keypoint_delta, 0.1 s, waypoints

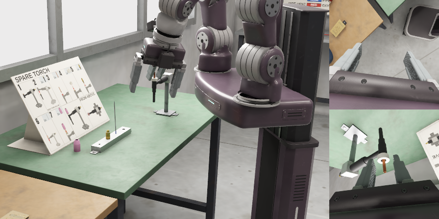R -31 462 1914, -30 87 39, -80 0 -61, 40. L -20 308 1140, -22 96 18, 95 17 26, 94. Base. Camera 1445, 1 30 95, 100 -3 0

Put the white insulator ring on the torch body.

R500499499500499502501500501 L500500500 B500500500
